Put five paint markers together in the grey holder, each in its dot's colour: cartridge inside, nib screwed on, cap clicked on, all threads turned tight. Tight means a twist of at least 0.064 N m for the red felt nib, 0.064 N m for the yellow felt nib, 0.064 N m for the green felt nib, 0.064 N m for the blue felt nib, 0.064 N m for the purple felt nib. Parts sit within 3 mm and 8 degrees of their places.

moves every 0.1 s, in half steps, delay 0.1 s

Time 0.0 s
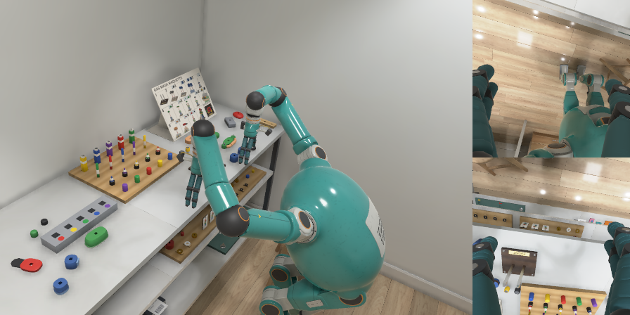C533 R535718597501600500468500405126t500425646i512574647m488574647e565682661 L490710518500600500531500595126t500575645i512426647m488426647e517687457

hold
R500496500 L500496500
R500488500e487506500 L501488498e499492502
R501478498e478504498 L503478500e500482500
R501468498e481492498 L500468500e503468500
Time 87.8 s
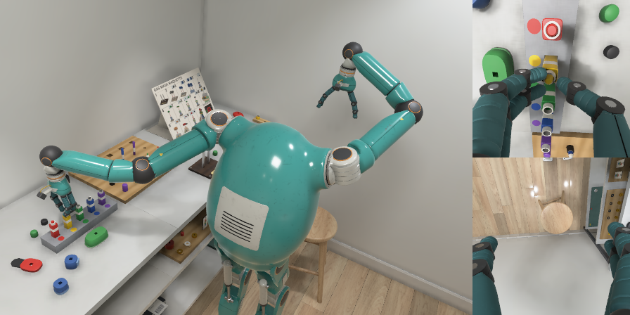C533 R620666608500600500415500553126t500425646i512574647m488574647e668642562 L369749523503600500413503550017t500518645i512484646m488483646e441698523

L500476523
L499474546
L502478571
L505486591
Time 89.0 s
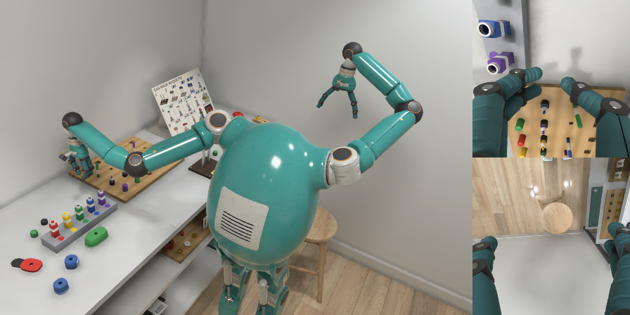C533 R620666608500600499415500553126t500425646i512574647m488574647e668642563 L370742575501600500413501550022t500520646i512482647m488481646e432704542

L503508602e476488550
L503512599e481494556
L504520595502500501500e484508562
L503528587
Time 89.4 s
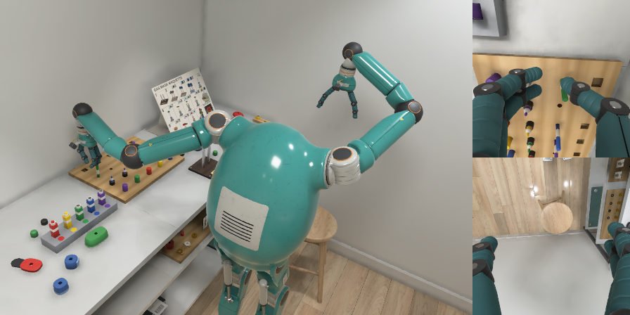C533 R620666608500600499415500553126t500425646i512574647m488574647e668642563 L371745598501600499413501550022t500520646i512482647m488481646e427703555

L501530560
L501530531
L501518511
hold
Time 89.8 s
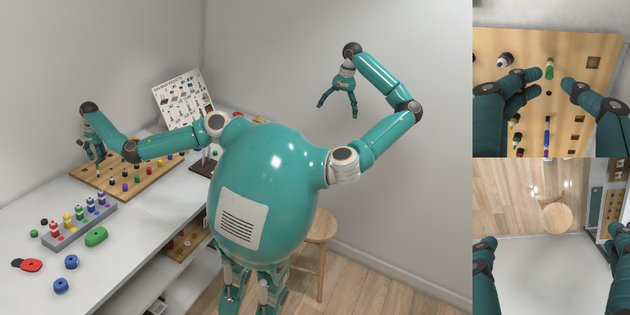C533 R620666608500600499415500553126t500425646i512574647m488574647e668642562 L371751609500600500413501550022t500520646i512482647m488481646e426705561

hold
L500510497t500497500i500503500m500503500
L499518494t500498500i500501500m500501500
L501522496t500497500i500502500m500503500
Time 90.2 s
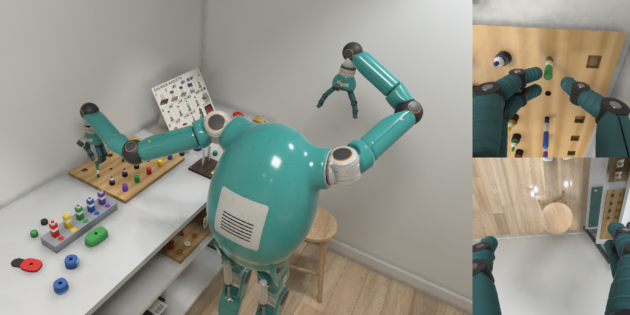C533 R620666608500600500415500553126t500425646i512574647m488574647e668642562 L371753609500600500413500550019t500519646i512482647m488482646e427706561

L501518498m500501500
L500510500t500499500m500501500
hold
hold
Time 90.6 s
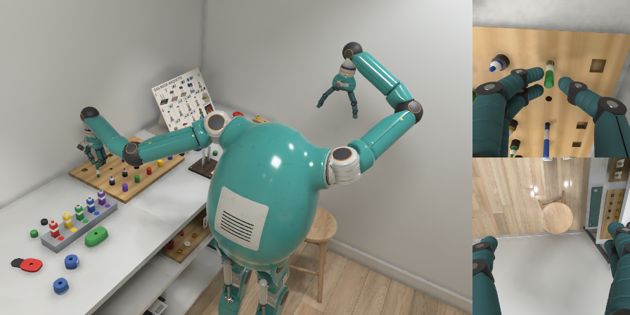C533 R620666608500600500415500553126t500425646i512574647m488574647e668642562 L371756608500600500413500550016t500517646i512484647m488483646e427707561

hold
L500502500t500495500i500505500m500505500
hold
L499502502t500495500i500505500
Lt500495500i500505500m500505500
Lt500495500i500505500m500505500
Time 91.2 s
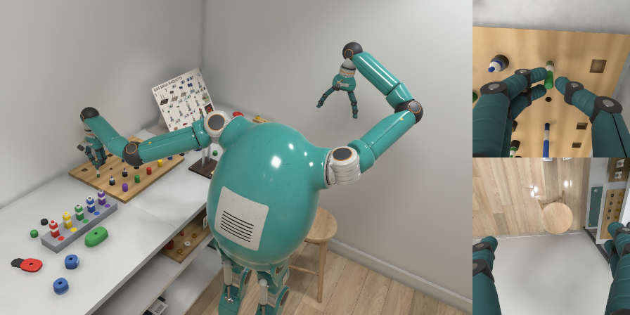C533 R620666608500600500415500553126t500425646i512574647m488574647e668642562 L371756609500600500413500550007t500512646i512488647m488488646e427707561

L501498498t500495500i500505500m500505500
L501486498t500500499i500506500m500501500
L500470497t500498499i500501499m500501499
L501458486e499488489
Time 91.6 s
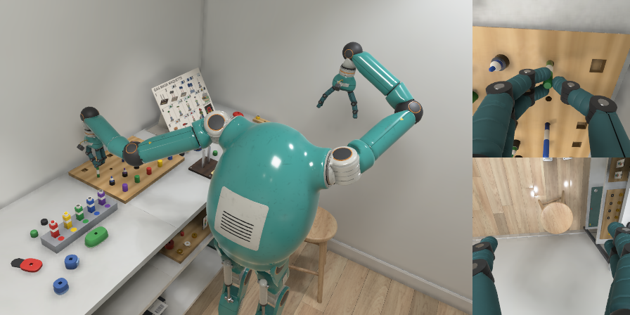C533 R620666608500600500415500553126t500425646i512574647m488574647e668642562 L371754608500600500413500550001t500510646i512492648m488490647e427706560

L502454466i500500499
L503454438
L504452414
L504456401
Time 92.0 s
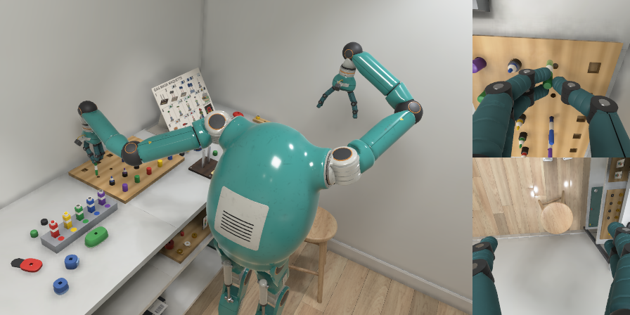C533 R620666608500600500415500553126t500425646i512574647m488574647e668642563 L372743596500600500413500550001t500509646i512491647m488490647e428702550

L506460400498500499500e520484434
L507464398e521484438
L505466397e523480439
L505466397500500497500e525476443
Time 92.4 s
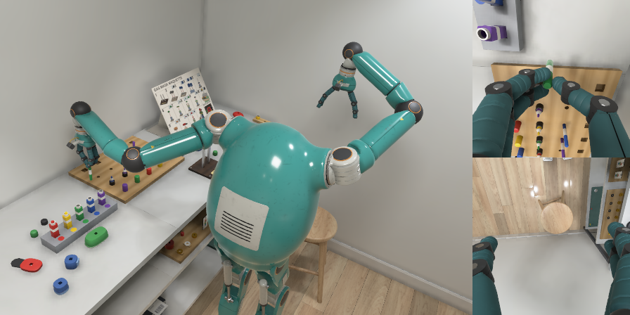C533 R620666608500600499415500553126t500425646i512574647m488574647e668642563 L373735576500600499413500550001t500509646i512491647m488490647e433698536

L505468397e525476446
L504472396498500499500e527476450
L505476394e527478453
L506486400498500499500e528482458
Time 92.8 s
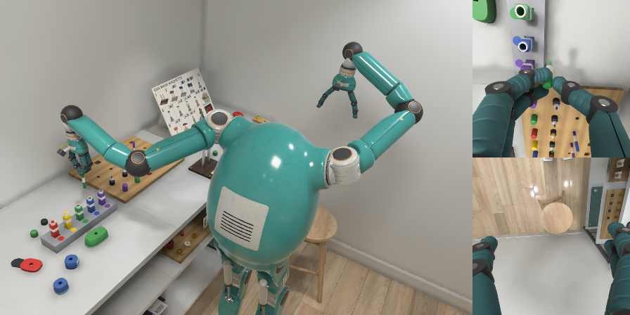C533 R620666608500600499415500553126t500425646i512574647m488574647e668642563 L374728553501600499413502550001t500509646i512491647m488490647e439693524

L504498411e525488466
L503512438
L502522466
L500518487
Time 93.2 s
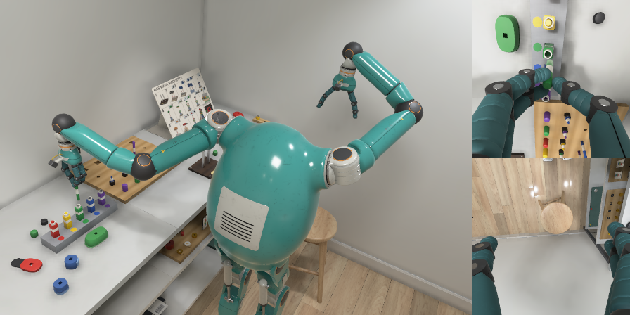C533 R620666608500600500415500553126t500425646i512574647m488574647e668642562 L375729535502600499413502550001t500509646i512491647m488490647e444692519

L500506497
hold
hold
L502502501499500502500
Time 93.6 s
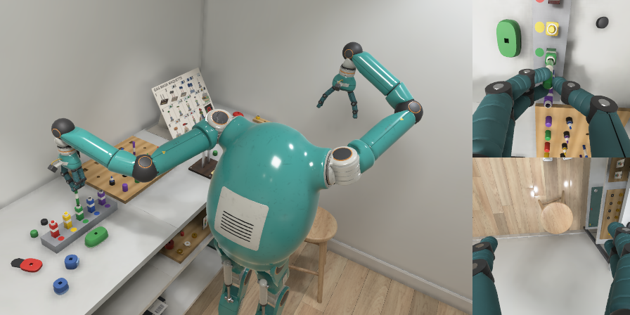C533 R620666608500600499415500553126t500425646i512574647m488574647e668642562 L375730535502600499413502550001t500509646i512491647m488490647e444692519

L503504502496500505500
L502504501
L500504500
L499506502
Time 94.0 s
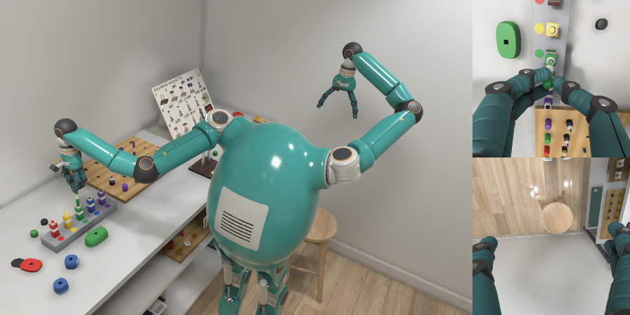C533 R620666608500600500415500553126t500425646i512574647m488574647e668642562 L376731535500600497413501550001t500509646i512491647m488490647e445693518

L499506502
L500508500
L500512500
L500520500
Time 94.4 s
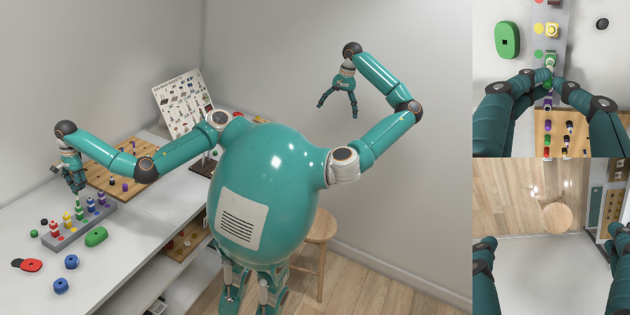C533 R620666608500600500415500553126t500425646i512574647m488574647e668642562 L376733535500600497413501550001t500509646i512491647m488490647e445694518

L500528500
L500538500
L500546500e505528507
L500548500
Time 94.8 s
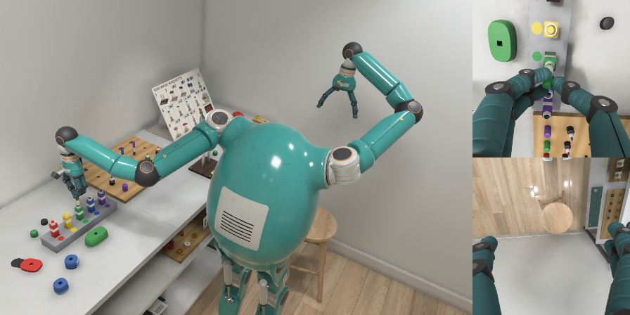C533 R620666608500600499415500553126t500425646i512574647m488574647e668642563 L376742535500600497413502550001t500509646i512491647m488490647e446699519

L500546500
L500536500
L500526500
hold
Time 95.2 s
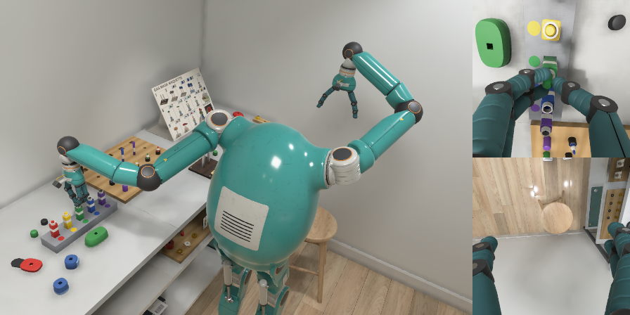C533 R620666608500600500415500553126t500425646i512574647m488574647e668642563 L376749535500600497413501550001t500509646i512491647m488490647e447702519

hold
L500500500
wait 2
Lt500501500i500498500m500499500
L500498500t500507500i500493500m500494500
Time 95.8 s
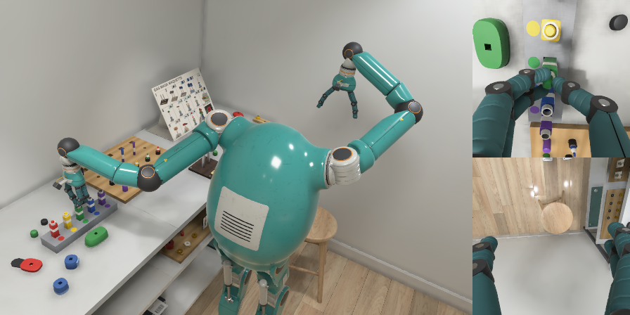C533 R620666608500600500415500553126t500425646i512574647m488574647e668642563 L376749535500600497413501550002t500509646i512491647m488490647e447703519

Lt500510500i500490500m500492500
L500498500t500509500i500491500m500492500
L500492500
L502482504
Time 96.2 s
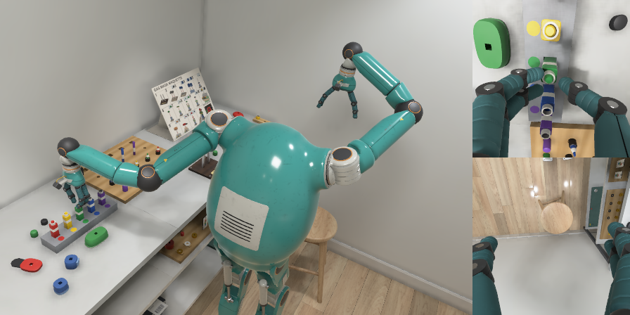C533 R620666608500600500415500553126t500425646i512574647m488574647e668642563 L376748535500600497413501550021t500519646i512481647m488481647e447702519

L503476522
L505476545e488502511
L510480572e485510519
L513486590e482512526
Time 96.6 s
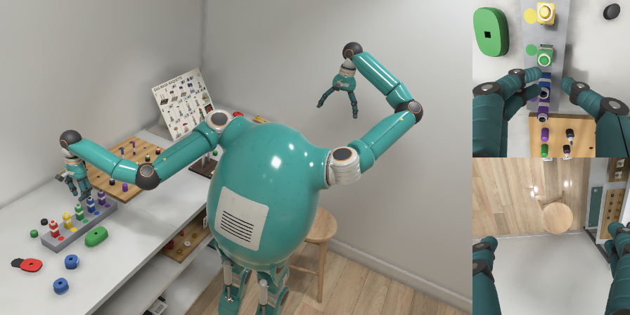C533 R620666608500600500415500553126t500425646i512574647m488574647e668642562 L377744545499600497413501550022t500520646i512481647m488481647e445702521

L515490596e477512533
L514494601501500498500e474512538
L514496601e474512543
L514496601e473500540
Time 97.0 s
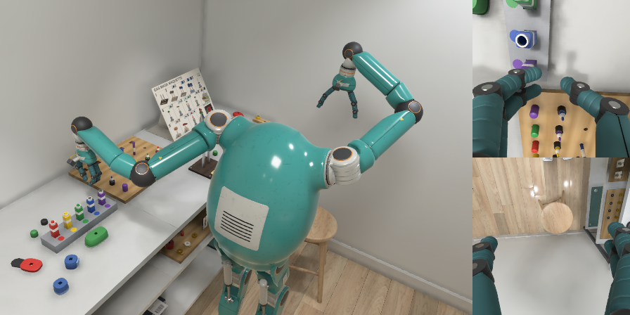C533 R620666608500600499415500553126t500425646i512574647m488574647e668642563 L380742567500600497413501550022t500520646i512481647m488481647e439705529

L514498601e472490539
L514500601503500500500
L514500601e471492546
L514502601e471486549
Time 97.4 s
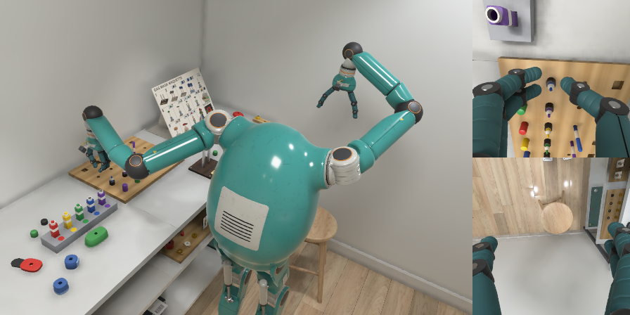C533 R620666608500600500415500553126t500425646i512574647m488574647e668642562 L383742589500600498413501550022t500520646i512481647m488481647e433703539

L514502601
L514504601
L514504601e477490564
L514506601e477482564
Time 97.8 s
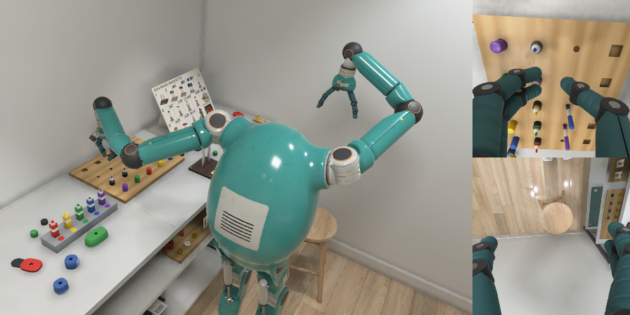C533 R620666608500600500415500553126t500425646i512574647m488574647e668642563 L386743612500600498413501550022t500520646i512481647m488481647e427701553

L516510599503500500500
L514512598
L513518592e491492572
L511524586e493486566
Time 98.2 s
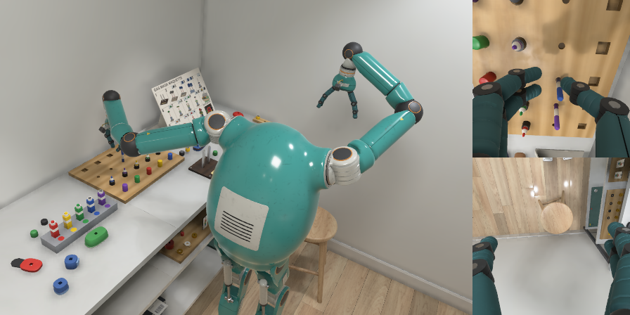C533 R620666608500600499415500553126t500425646i512574647m488574647e668642563 L389746634500600499413501550022t500520646i512481647m488481647e424699569

L508528557502500501500e498496544
L505526532
L501518511
hold
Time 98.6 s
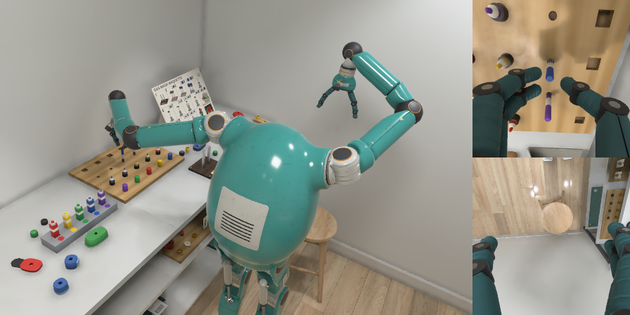C533 R620666608500600500415500553126t500425646i512574647m488574647e668642563 L390751642500600500413500550022t500520646i512481647m488481647e424699576

hold
L500500500
Lt500497500i500503500m500503500
L502510501t500497499i500502499m500502499
L502518501t500498500i500503500m500503500
